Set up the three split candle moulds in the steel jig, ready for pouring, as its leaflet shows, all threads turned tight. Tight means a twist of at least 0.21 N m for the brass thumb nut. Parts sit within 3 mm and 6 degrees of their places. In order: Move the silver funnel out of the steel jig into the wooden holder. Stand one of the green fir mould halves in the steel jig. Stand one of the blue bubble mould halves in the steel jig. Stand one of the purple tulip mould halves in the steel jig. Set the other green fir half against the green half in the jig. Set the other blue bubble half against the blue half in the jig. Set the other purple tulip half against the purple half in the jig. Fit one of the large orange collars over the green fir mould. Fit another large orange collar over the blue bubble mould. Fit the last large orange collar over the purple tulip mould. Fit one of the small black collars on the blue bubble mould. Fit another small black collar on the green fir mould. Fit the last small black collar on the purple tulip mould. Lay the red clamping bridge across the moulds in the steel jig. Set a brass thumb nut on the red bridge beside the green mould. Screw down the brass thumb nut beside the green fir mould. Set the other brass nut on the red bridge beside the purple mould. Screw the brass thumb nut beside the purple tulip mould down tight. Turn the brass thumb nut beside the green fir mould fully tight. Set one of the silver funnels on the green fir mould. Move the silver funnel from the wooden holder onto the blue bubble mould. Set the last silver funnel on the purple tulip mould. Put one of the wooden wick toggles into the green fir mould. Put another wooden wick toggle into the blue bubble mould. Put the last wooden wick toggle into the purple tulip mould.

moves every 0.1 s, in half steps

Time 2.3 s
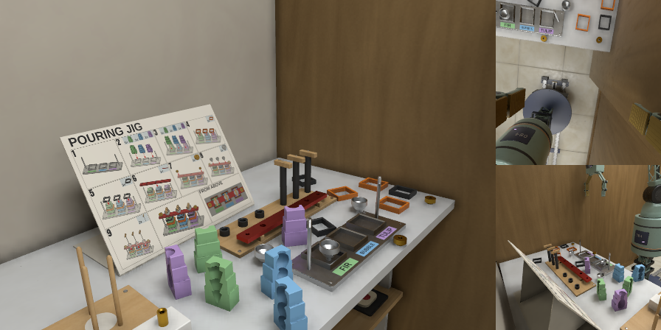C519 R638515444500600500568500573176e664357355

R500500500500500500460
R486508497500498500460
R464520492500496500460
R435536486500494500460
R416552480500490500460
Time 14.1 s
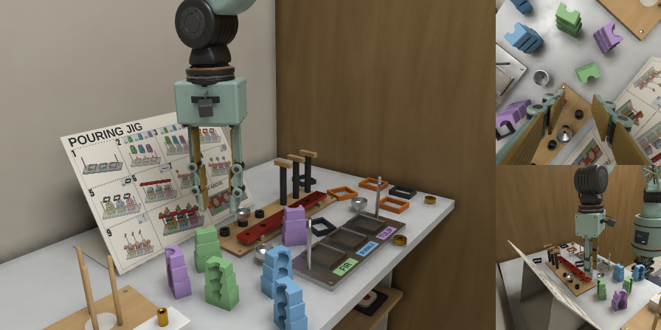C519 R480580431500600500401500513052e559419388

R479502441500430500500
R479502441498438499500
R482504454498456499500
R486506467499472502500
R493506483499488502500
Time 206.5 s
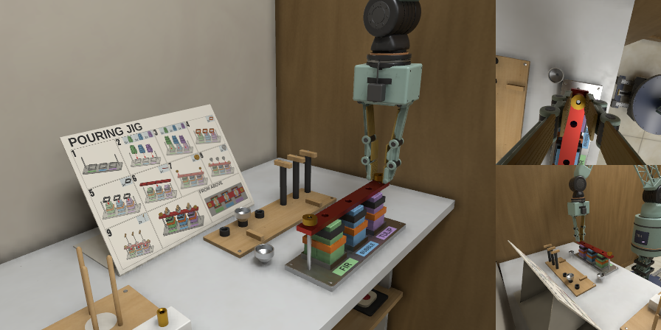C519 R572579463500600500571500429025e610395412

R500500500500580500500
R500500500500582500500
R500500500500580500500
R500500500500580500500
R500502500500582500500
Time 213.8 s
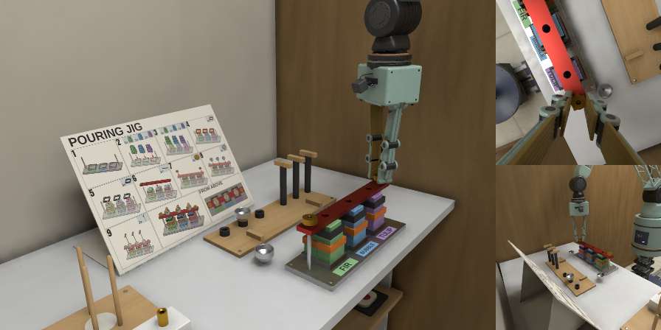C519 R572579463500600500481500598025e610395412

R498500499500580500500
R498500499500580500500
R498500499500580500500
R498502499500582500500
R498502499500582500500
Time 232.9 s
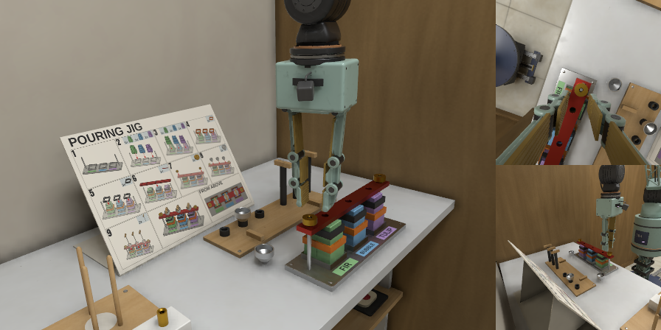C519 R526572414501600500411501546037e585391379

R480512478499472502500
R490506490499488502500
R496502495499496502500
hold
hold
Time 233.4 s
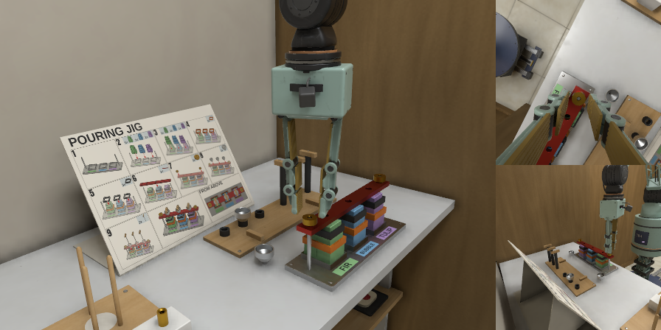C519 R525573412500600500407500538037e583392378

R499514502
R499526502
R500526500
R501516498
R500510500
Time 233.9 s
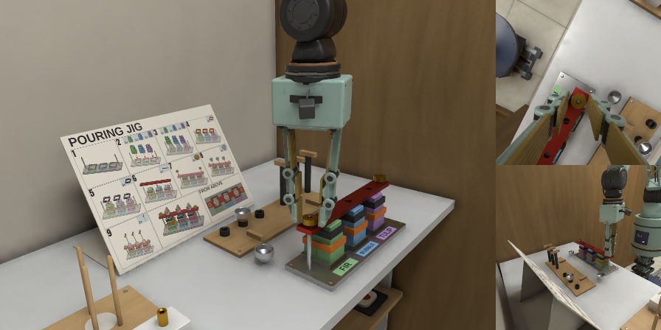C519 R525578412500600500408500538037e580395379

hold
R500502500
R500500500500500500479
R500500500
hold
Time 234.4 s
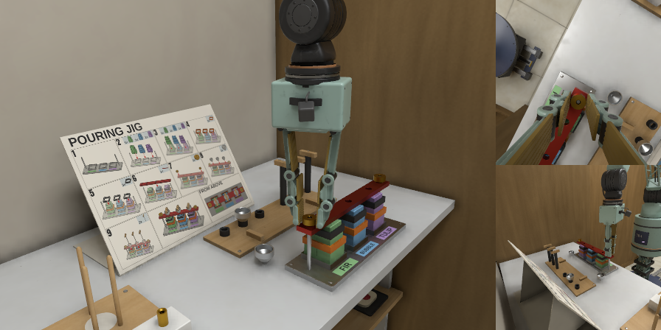C519 R525579412500600500408500538027e580395380

hold
hold
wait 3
R500500500500530500500
R500500500500560500500
R500500500500572500500
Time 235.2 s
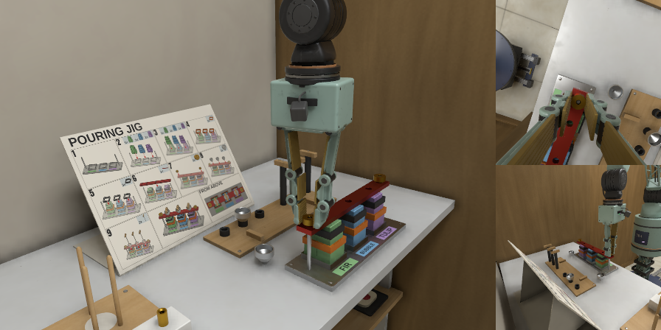C519 R525579412500600500418500558025e580395380

R500500500500570500500
R500500500500572500500
R500500500500572500500
R500500500500570500500
R500500500500572500500
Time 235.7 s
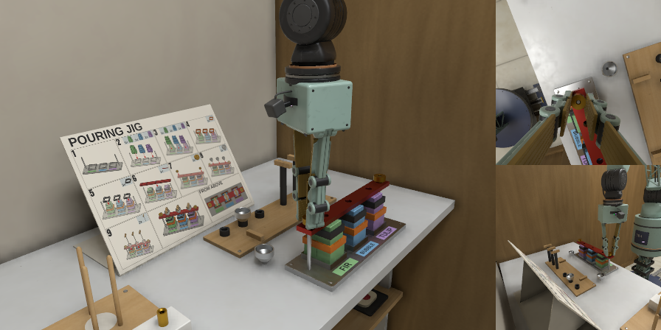C519 R525579412500600500471500596025e580395380

R500500500500572500500
R500500500500572500500
R500500500500572500500
R500500500500572500500
R500500500500572500500
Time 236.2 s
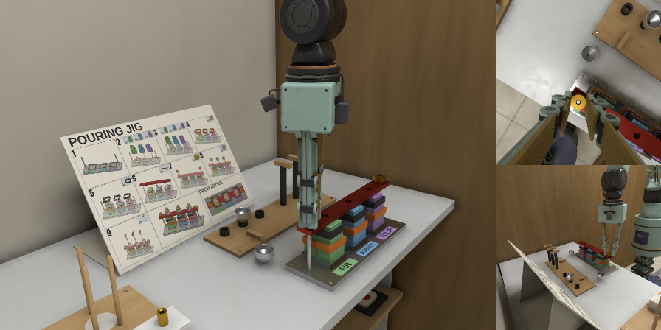C519 R525579412500600500537500593025e580395380

R500500500500568500500
R500500500500552500500
R500500500500534500500
R500500500500526500500
R500500500500526500500
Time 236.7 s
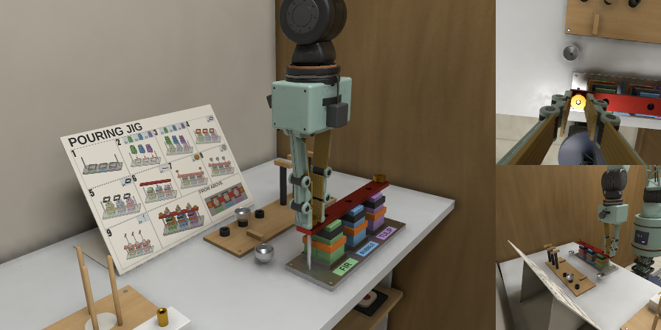C519 R525579412500600500572500569025e580395380

R500500500500526500500
R500500500500526500500
R500500500500526500500
R500500500500496500500
hold
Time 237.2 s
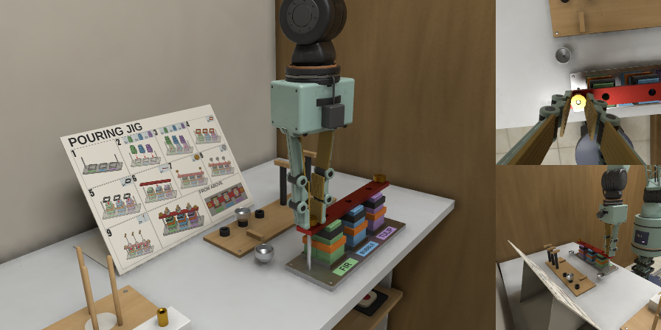C519 R525579412500600500582500557025e580395380

hold
hold
hold
R500500500500528500500
R500500500500560500500
R500500500500574500500
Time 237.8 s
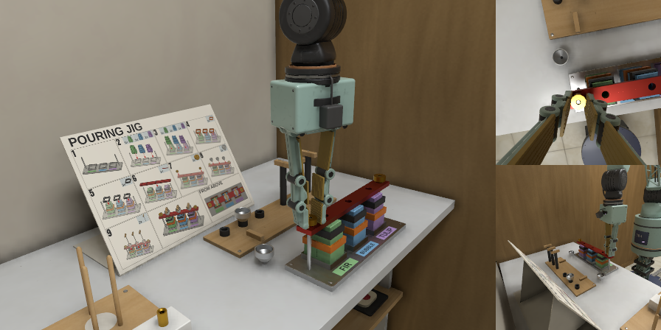C519 R525579412500600500591500542025e580395380

R500500500500574500500
R500500500500574500500
R500500500500576500500
R500500500500576500500
R500500500500576500500
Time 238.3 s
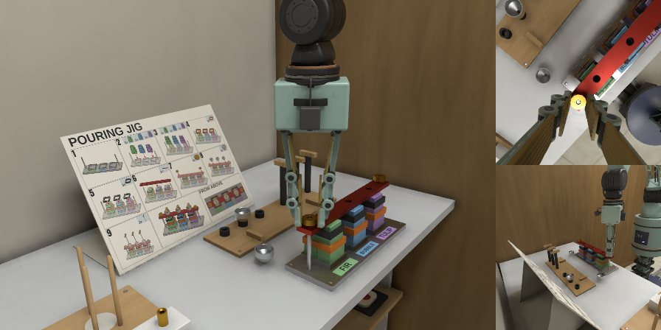C519 R525579412500600500597500475028e579395380

R500500500500574500500
R500500500500574500500
R500500500500574500500
R502500501500568500500
R502500501500544500500
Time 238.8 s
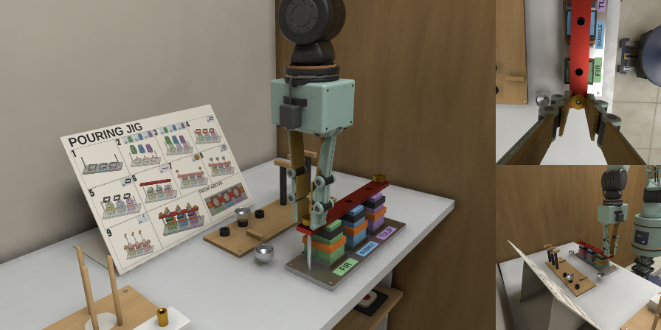C519 R525579412500600500561500420027e580395380

hold
R500500500500504500500
hold
hold
R500500500500500500510
R500500500500500500509
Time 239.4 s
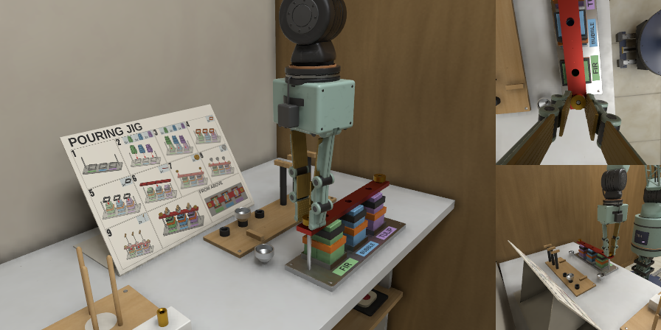C519 R525579412500600500555500416027e580395380

hold
hold
hold
hold
R498470499
R496440500
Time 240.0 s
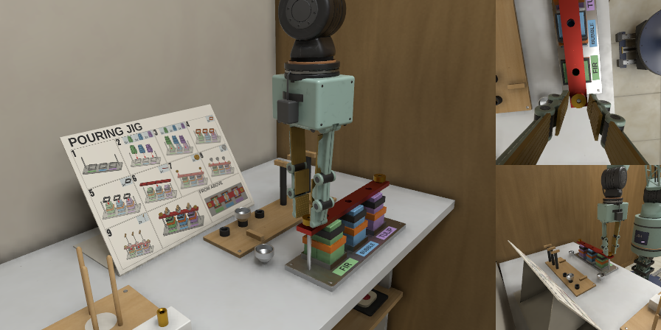C519 R524577412500600500555500416036e581394379

R487430507
R472448514500500500515
R456484522498498499500
R442516528500496500500
R432556534500494500500
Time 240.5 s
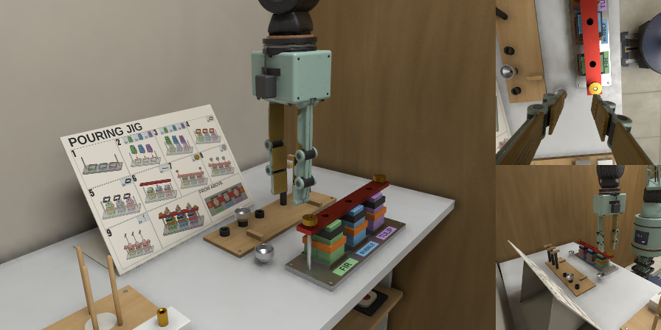C519 R514569418500600500556500417051e582393378

R434580530500494500500
R447598526502496501500
R465600518
R484580509
R494558503
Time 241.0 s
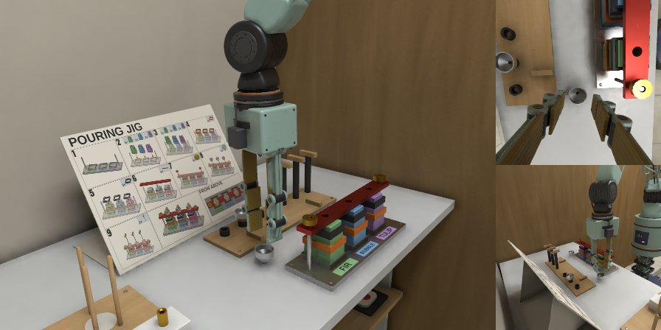C519 R503591422502600499558499419051e565412387

R500530500
hold
hold
hold
hold
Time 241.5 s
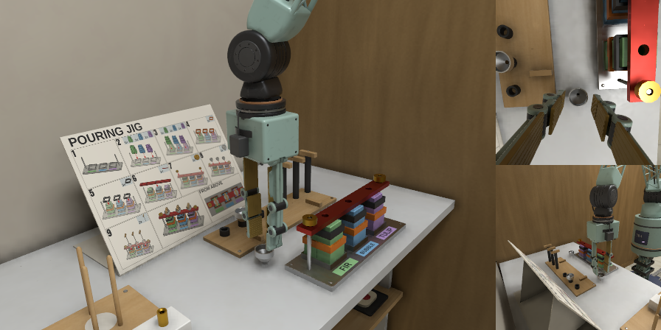C519 R503594422500600500558500419051e564414388

R500520500
R500536500
R500540500
R500526500
R499512502
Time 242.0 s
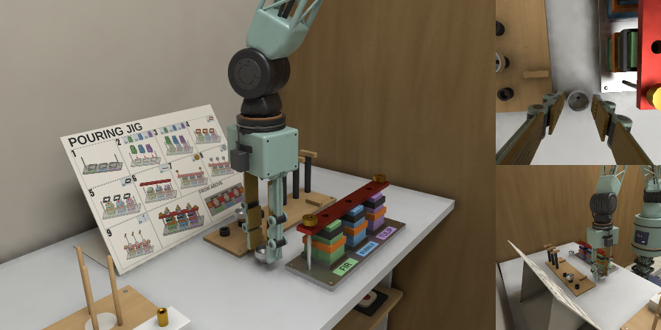C519 R503601422500600500558500419051e561418389

R500508500
hold
R500502500500498500482
hold
hold
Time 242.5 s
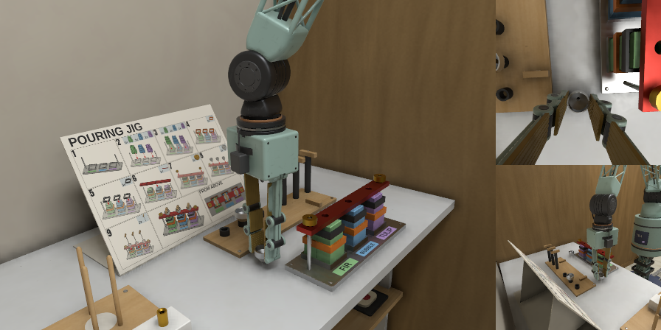C519 R503602423500600500559500419039e560419390

hold
hold
R500500500500500500493
R500500500500500500504
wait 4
R501468498
R503434499
R510400499500502500500
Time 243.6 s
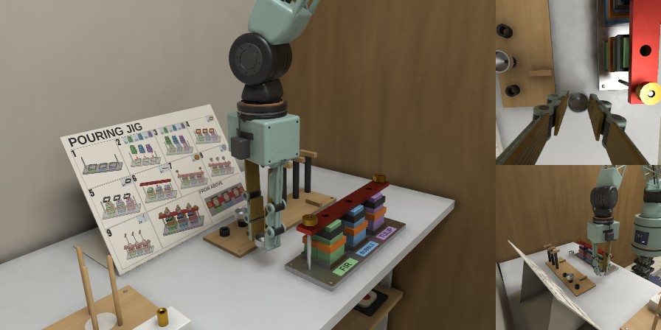C519 R504592422499600501559501419038e563414388

R518394501
R530400498
R541420499497502496500
R553448499497504496500
R566470499497506496500
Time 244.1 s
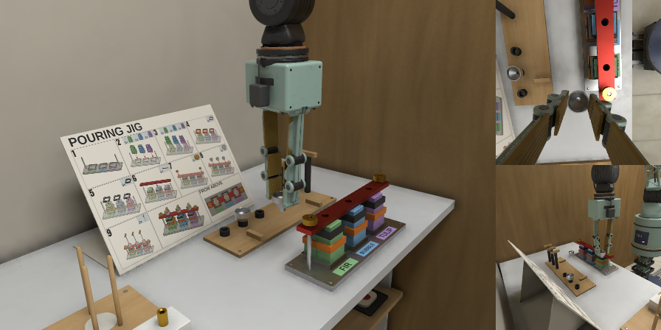C519 R514571422499600500557501418038e578397382

R582492499499506497500
R591508499499506497500
R578514499
R553514499
R526510498500502496500
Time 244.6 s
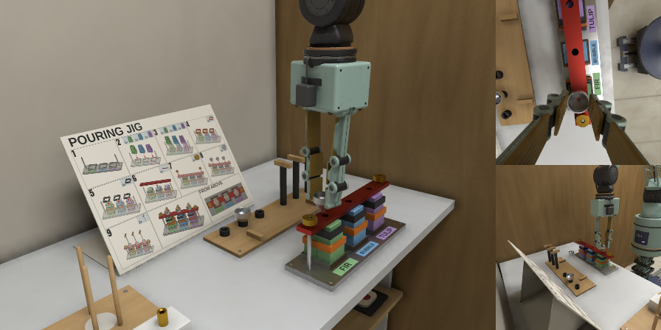C519 R533573422499600500554500416038e588391384

hold
hold
hold
hold
R500504500
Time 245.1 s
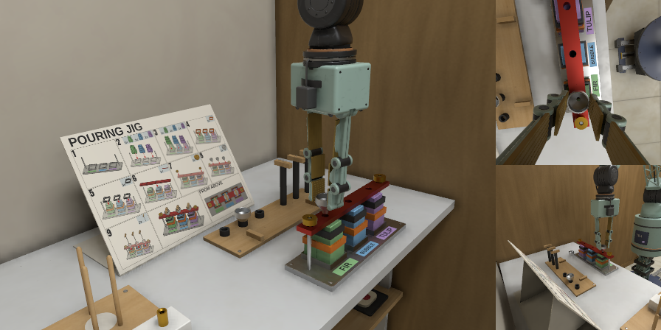C519 R533573422501600500553500415038e588391384

R500508500499500502500
R500512500
R500510500
R500510500
R500510500
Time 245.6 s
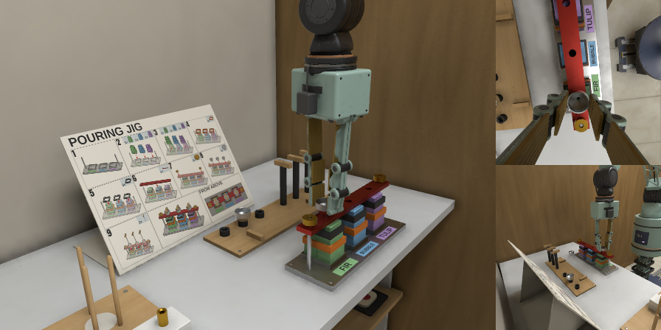C519 R534576422500600500553500415038e587393385

R500510500
R500510500
hold
R500500500
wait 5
R500500500500500500510
hold
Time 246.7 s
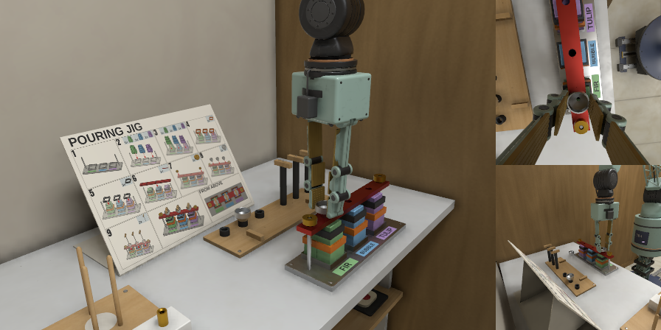C519 R534578422500600500553500415038e586393386

hold
hold
hold
R499500502
hold
R500500500
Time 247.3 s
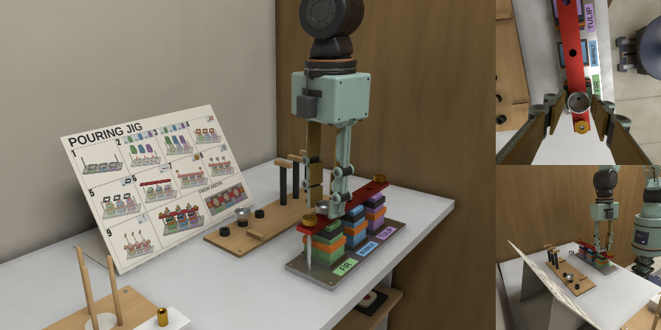C519 R533578422500600500553500415049e586394386

hold
hold
R500484500
R500460500
R496444503
R491446509
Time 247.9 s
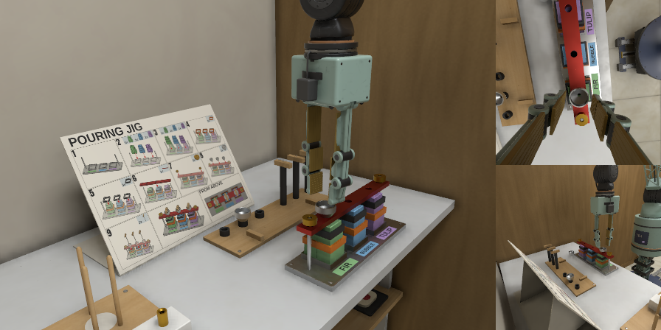C519 R533569422499600500553500415049e590390383

R476470523500500500500
R456494540
R437522557
R427540568500500500503
R423550572
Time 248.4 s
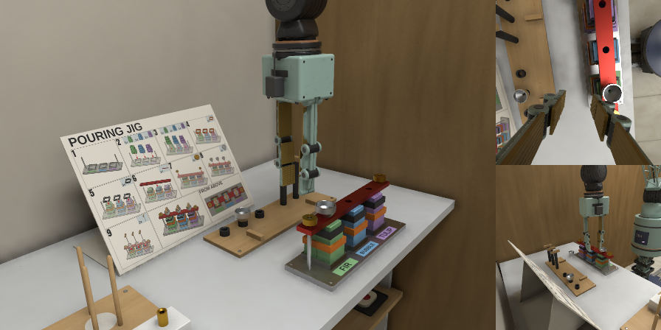C519 R519571435501600499553499415051e584397389

R423552572
R420552573
R420554573
R425552568
R432548563
